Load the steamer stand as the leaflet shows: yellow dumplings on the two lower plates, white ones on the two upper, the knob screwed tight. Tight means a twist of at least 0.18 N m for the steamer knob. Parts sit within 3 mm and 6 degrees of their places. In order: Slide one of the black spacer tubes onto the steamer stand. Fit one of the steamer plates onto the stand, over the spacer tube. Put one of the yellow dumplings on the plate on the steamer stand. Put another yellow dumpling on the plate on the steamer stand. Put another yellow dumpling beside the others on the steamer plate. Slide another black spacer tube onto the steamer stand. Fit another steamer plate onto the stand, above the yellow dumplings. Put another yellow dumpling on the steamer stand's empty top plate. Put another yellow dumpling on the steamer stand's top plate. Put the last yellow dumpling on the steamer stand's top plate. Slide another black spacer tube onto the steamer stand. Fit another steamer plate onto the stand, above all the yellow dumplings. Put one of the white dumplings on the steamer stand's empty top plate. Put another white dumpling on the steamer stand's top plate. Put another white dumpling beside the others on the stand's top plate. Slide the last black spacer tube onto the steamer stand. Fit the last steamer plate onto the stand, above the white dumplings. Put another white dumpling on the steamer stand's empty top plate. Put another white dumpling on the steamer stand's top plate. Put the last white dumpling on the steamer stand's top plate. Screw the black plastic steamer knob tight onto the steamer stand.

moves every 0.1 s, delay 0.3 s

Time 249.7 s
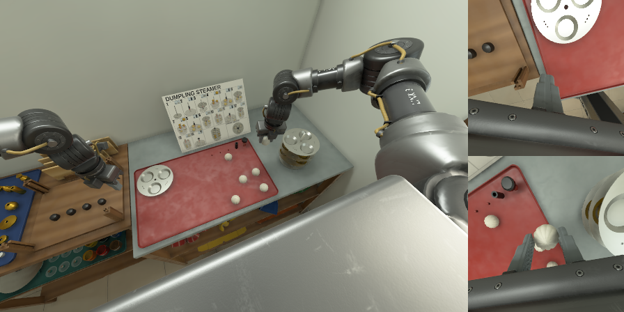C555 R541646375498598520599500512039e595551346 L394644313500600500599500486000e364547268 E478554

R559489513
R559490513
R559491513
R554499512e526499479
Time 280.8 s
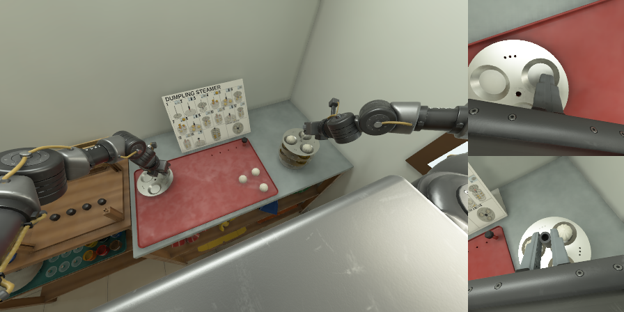C555 R579631378491568573599500512016e641556305 L416684349503598520599500486000e396580289 E478554

R500530500 L536502492
R500522500 L536502493
R500511500 L536502492
L533500492e517502507
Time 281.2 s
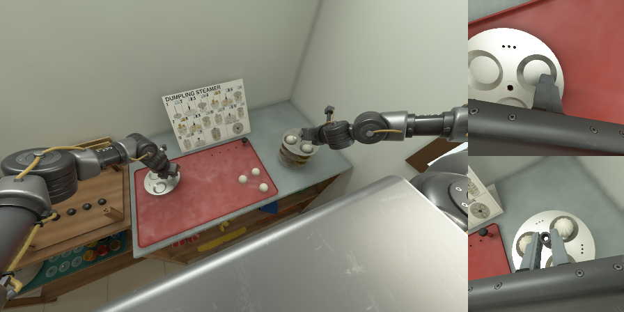C555 R578641378491568573599500512016e638559309 L429684348502598521599500486000e400581291 E478554

L525494494e511495506
L514486498
L505479500
L499477500
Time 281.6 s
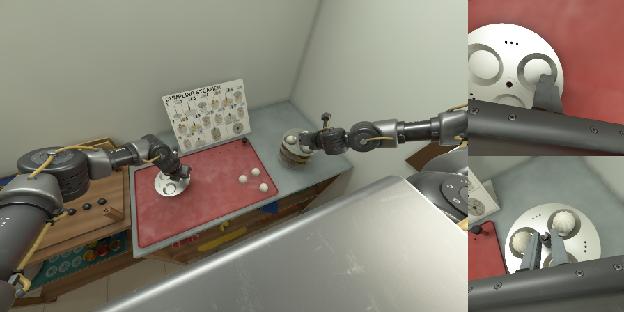C554 R578645379491568573599500512016e638560310 L442684345503598521599500486000e406582293 E478554

L497484500
hold
L500499500
hold
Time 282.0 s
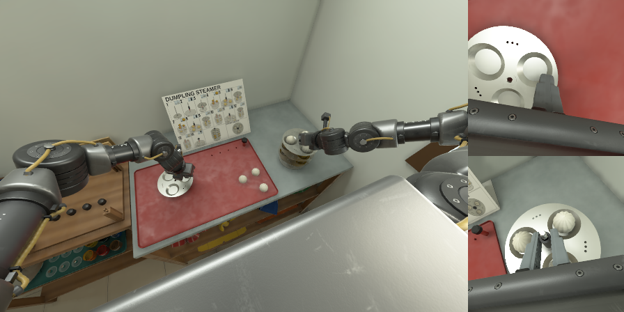C555 R578645378491568573599500512016e638560310 L444676345503598521599500486000e404577294 E478554

hold
hold
R500501500500500500517
hold
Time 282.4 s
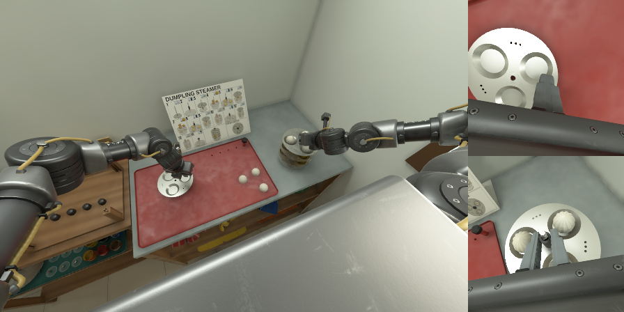C555 R578645378491568573599500512016e638560310 L443676344503598520599500486000e403576294 E478554

hold
hold
R500498498
R501488491
R499479484499499500500
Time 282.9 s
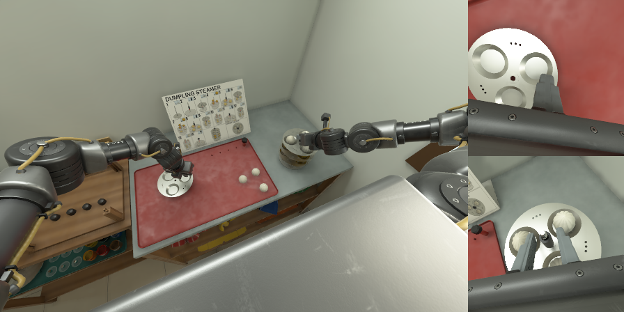C555 R578645378491568573599500512033e638560310 L443676344503598520599500486000e403576294 E478554

R485479479496497502500
R467487478492495505500 L500500499
R450500482489493507500e482496528
R441510489487492507500
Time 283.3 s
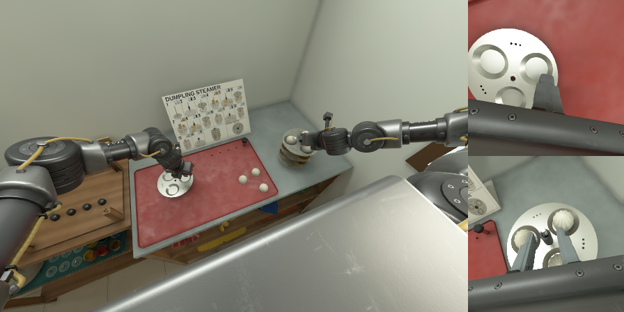C555 R577640374490569572599501513033e640558306 L443676344503598520599500486000e403576294 E478554

R436516492486491508500
R435518491486491508500
R437518490486491508500
R437516489486491508500
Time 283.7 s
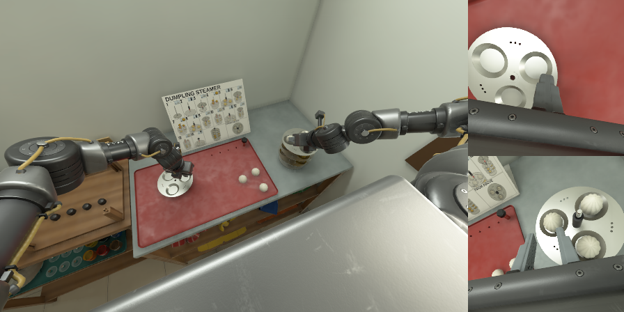C555 R560641369479576561597511521033e631557319 L443676344503598520599500486000e403576294 E478554

R436516490486491509500e458505535
R436516490486491508500
R438516491486491508500
R437515490486491509500
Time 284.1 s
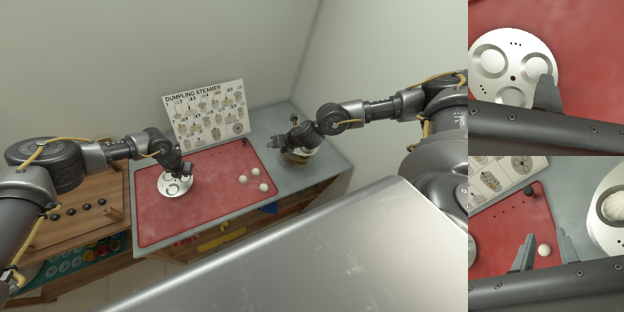C555 R532648364462583541592528529033e615560334 L443676344503598520599500486000e403576294 E478554

R438514490487491509500
R438514489487490509500e454514519 L498499499
R437514490487490508500e451515517 L486497496500503500500
R437514490486491508500e451519513 L473495492500507500500
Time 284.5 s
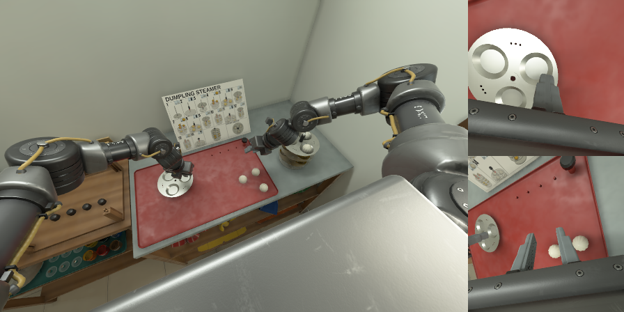C555 R512654361451584523585541533033e599565343 L444676344503598520599500486000e404576294 E478554

R437514490486491508500e450522509 L465493490500508500500
R437514490486491509500e448523506 L466494488500508500500
R439513490487491509500 L469493490500508500500
R440514490487491509500 L468494490500508500500
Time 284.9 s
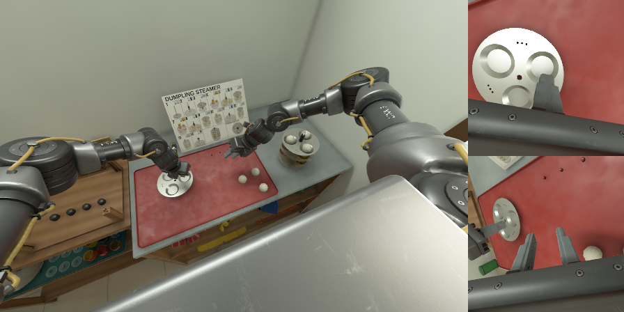C555 R488659357440580501576556534033e579571348 L437675342504598520598500481000e396574291 E478554

R442517491487492508500 L460499488500510500500
R445519492488492507500 L453506485500511500500
R458522493492494505500 L461517487500509500500
R475522496496497504500 L479523492
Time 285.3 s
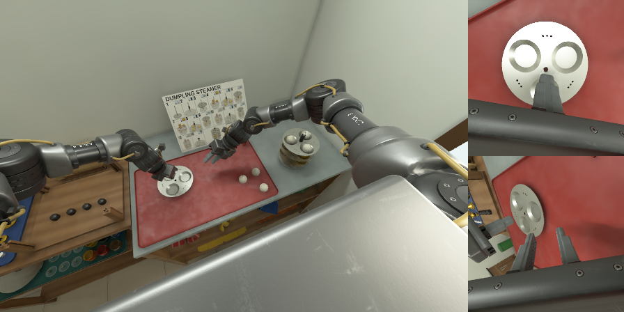C555 R465665353433571479565570531033e558581348 L425672339506598520596500471000e385570285 E478554

R491516499498499502500 L494519497500502500500
hold
hold
hold
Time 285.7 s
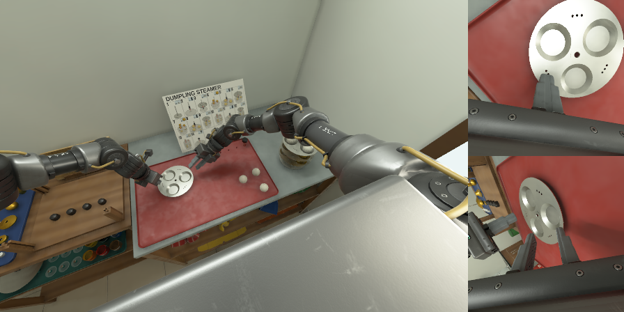C555 R451673351431564467558577527033e544590343 L413680335508598519592500461000e381574281 E478554

hold
hold
R499501500 L500506501
R499502499 L500511501
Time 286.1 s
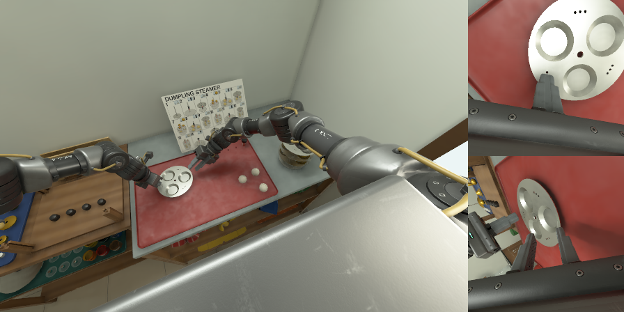C555 R450673351430564467557577527033e542590343 L412680335508598519592500461000e380574280 E478554

R498503498 L500514501
R497503498 L499512500
R496503498 L500509500
R495504498 L501507500
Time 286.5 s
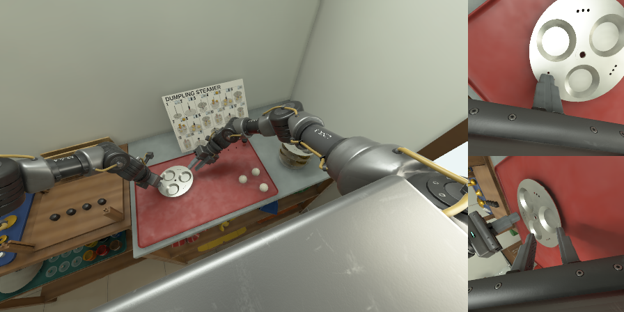C555 R450674351430564467558577527033e542591343 L412683335508598519592500461000e381576280 E478554

R492508496 L501505500
R487512494
R484514493
R484514494
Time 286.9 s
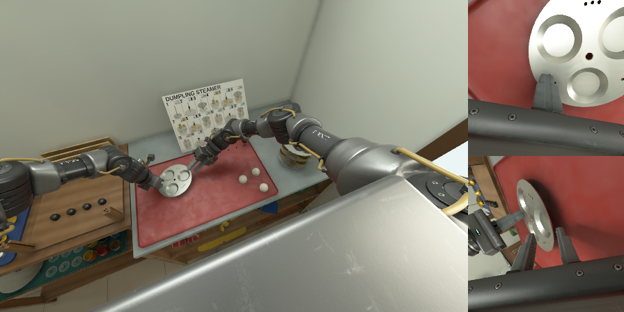C555 R448675350431564467558577528033e540592342 L412685335508598519592500461000e382578281 E478554

R490509495
R496504498
hold
hold
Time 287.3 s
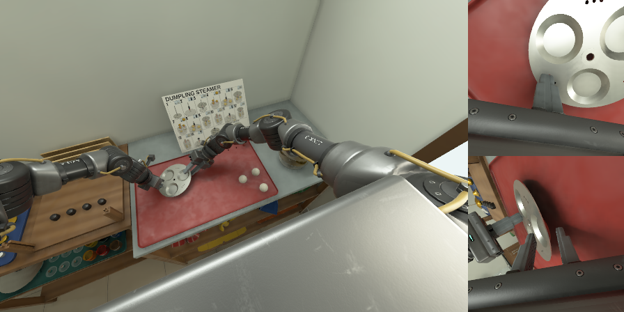C555 R442681347431564467557577528033e533596338 L412685335508598519592500461000e382578281 E478554

hold
R499500500500500500467
hold
hold
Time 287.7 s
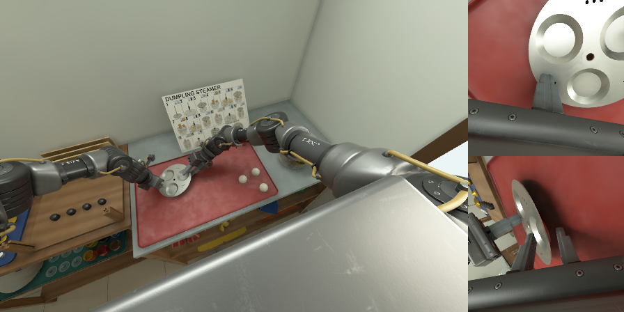C555 R442681348430564467558577528033e532596338 L412685335508598519592500461000e382578281 E478554

hold
hold
R499500500500500500500
L500500499
L495489497
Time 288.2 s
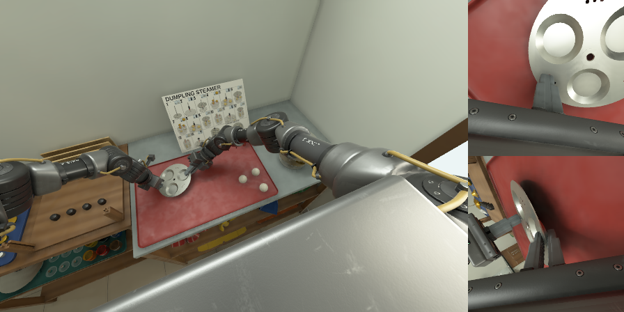C555 R442681348431564467558577527007e532596338 L412685335508598519592500461000e382578281 E478554

R499497500500500501500 L489475494499499500500
R499486499498500505500 L482458487498497500500
R500472499496501509500 L479449479495494501500e475459488
R506457500494503513500 L477446472493491502500
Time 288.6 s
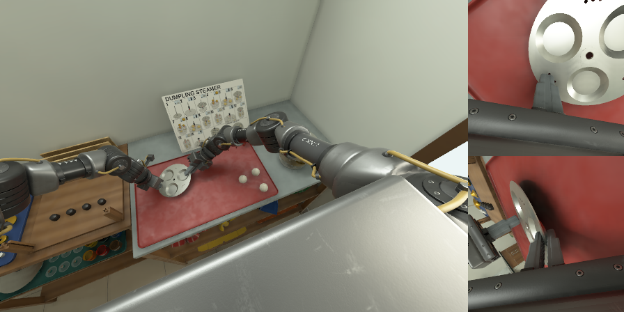C555 R442681347431564467558577527007e532596337 L410682334508598519592500461000e379575279 E478554

R512449501494505515500 L478447469491489503500
R520457502495507512500 L477448466490488503500
R521471502497507507500 L479451468490488503500
R515487501499505502500 L485467478493491502500
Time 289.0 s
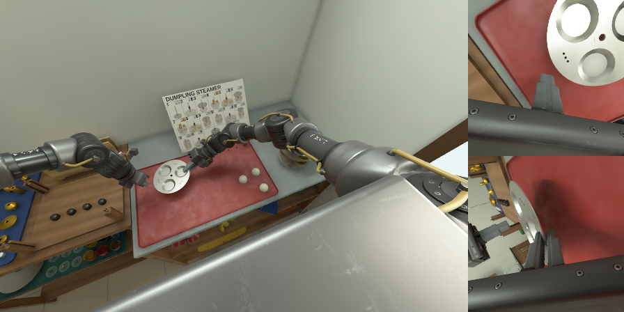C555 R445665348420550467546587520007e545594342 L401660323503599511596500473000e370560274 E478554

R506494500 L493485489
L498498497498499500500
hold
R500500501 L500500501
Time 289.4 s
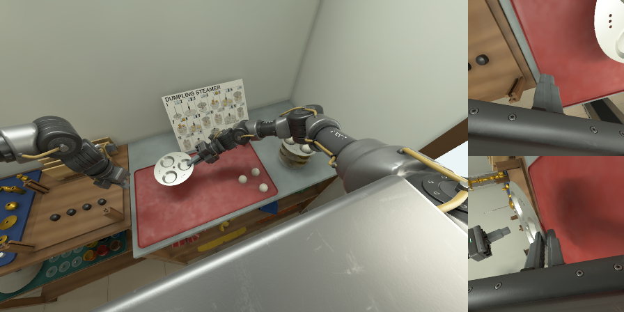C554 R449660348417547471544588516007e557593344 L396649316501600504598500483000e365551270 E478554

hold
R506496500499502501500 L499494496499499500500
R514490501499506502500 L494486490497497501500
R527483503499511502500e544494501 L492483489497496501500
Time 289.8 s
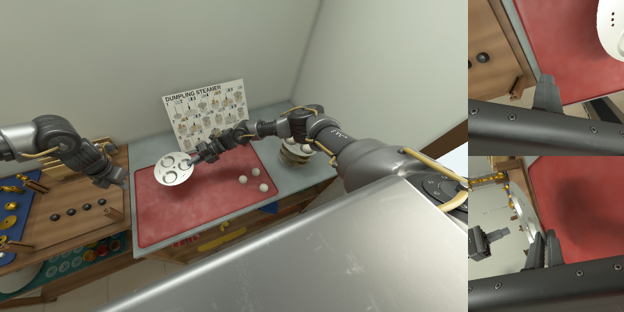C555 R449660348417547471544588516007e557593343 L396649316501600503598500482000e365551269 E478554

R541476505500515501500e560490498 L496488492
R552473506500518501500e569488493
R555471506500519501500
R555472506499520501500
